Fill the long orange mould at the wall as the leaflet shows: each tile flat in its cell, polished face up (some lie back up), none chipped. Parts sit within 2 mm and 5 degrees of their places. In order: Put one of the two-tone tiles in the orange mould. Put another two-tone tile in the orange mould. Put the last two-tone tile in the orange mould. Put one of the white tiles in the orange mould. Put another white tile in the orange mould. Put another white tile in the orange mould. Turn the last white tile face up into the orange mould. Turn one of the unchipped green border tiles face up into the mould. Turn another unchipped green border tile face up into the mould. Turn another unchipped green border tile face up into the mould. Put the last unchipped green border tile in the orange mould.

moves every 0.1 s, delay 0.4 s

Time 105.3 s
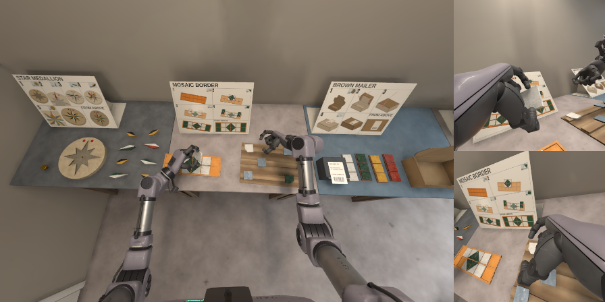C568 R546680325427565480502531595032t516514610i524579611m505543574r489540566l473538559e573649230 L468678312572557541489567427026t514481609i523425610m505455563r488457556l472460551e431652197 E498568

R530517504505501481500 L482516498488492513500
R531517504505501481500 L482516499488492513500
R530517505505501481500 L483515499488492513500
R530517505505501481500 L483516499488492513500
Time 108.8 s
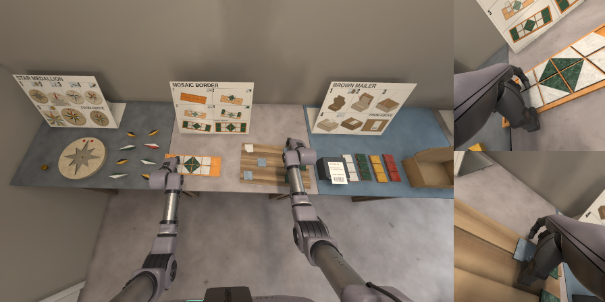C568 R590716332500600500519500598032t516514610i524579611m505543574r489540566l473538559e571649231 L434719308500600500507500400026t515481609i523425610m505455563r488457556l472459551e450654206 E498568

Lm500500506r500501505l500501505
Lm500501505r500501504
Rt500502498i500498498 Lm500501504r500502504l500501504
Rt500505498i500495498 Ll500501502
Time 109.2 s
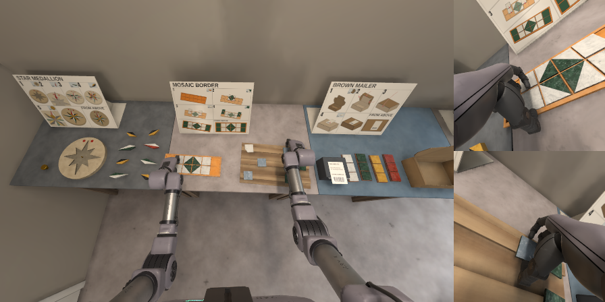C568 R590718332500600500519500598032t516514610i524579611m505543574r489540566l473538559e570649232 L434718308500600500507500400031t515485609i524422611m505456567r488458559l473461553e450654206 E498568

Rt500505499 Lm500500501
Rt500504500i500495500 Lm500500501
Rt500504500i500495500
Ri500497499
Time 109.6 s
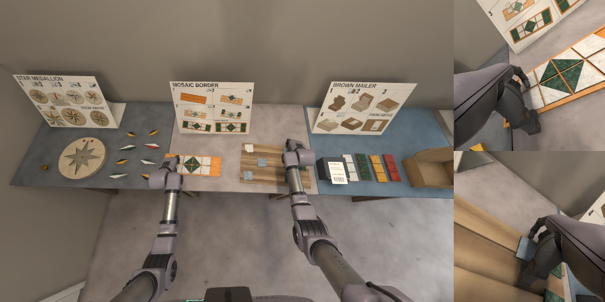C568 R590718332500600500519500598031t516514610i524578611m505543574r489540566l473538559e570649232 L434718308500600500507500400031t515485610i524421611m505456573r489459564l473462558e450654206 E498568

Rt500508498i499494498m500500497r500500497l500500498
Rt501512497i500491496
R500499500m500500497r500500497l500500497 L500497500
R500487500i499489496m500500497r500500497 L500486500501500500500
R499473500500499501500m500500497l500500498 L502475500502500499500
R492463499499499505500m500500497r500500497l500500498 L507468500504503495500
